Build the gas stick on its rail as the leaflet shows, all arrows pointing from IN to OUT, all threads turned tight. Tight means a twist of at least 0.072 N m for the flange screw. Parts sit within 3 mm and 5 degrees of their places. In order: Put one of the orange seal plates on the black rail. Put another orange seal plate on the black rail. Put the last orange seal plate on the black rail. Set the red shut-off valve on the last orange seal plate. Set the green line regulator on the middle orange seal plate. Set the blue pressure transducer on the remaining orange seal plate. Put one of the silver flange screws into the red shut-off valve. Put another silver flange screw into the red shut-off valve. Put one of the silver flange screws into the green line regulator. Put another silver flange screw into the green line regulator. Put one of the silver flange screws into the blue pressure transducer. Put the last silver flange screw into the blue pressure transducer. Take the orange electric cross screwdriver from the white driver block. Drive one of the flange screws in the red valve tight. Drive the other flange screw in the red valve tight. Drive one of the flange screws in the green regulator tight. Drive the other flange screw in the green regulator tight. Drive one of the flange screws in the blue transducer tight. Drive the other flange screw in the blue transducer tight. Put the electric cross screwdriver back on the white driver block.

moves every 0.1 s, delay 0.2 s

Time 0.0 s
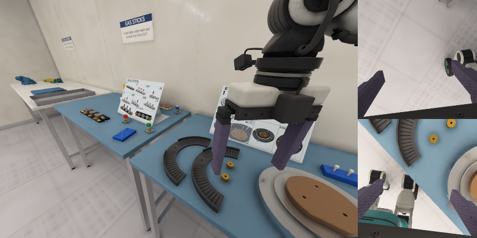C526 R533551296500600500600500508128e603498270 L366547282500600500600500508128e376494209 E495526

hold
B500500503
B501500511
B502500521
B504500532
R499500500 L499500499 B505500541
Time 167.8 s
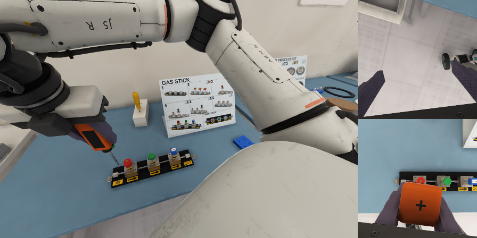C541 R446565303496596529599500513042e511502325 L359540198500600500576500565128e410488145 E459541

hold
R500499500
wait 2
R499504504
R499510508
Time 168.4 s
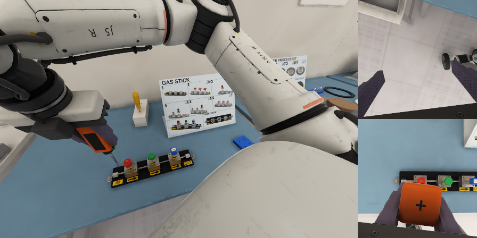C541 R446566303496596529599500513042e511502326 L359540198500600500576500565128e410488145 E459541

R499517507
R499522503
R500523500
R500521499
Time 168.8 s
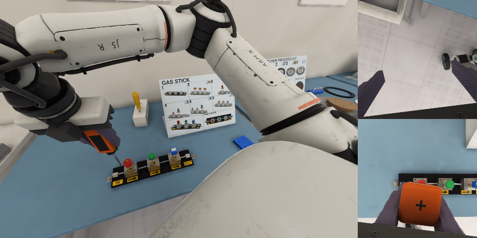C541 R445574306496596529599500513042e510506327 L359540198500600500576500565128e410488145 E459541

R500517499
R500511500
R500505499
hold
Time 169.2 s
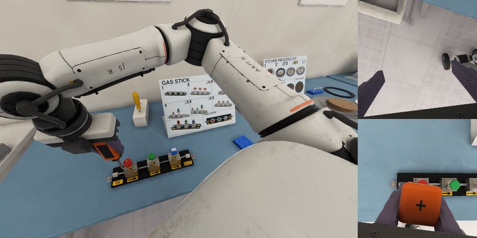C541 R445582306496596529599500513042e509510329 L359540198500600500576500565128e410488145 E459541

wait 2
R501500500
R501503500
R501505500
R500506501
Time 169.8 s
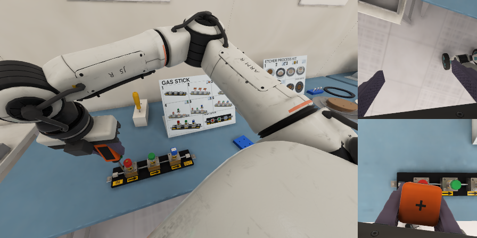C541 R445582305496596529599500513042e509510329 L359540198500600500576500565128e410488145 E459541

R500508501
R500509501
hold
hold
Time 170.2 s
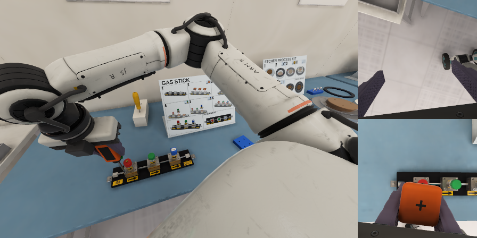C541 R445583306496596529599500513042e509511329 L359540198500600500576500565128e410488145 E459541

hold
hold
R500509502
hold
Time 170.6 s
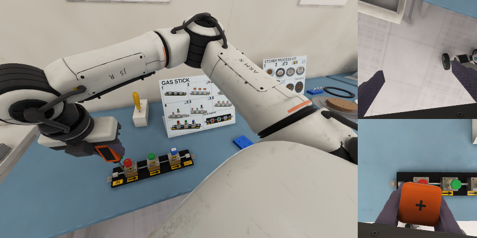C541 R445583305496596529599500513042e509511329 L359540198500600500576500565128e410488145 E459541

hold
R500509501
hold
hold
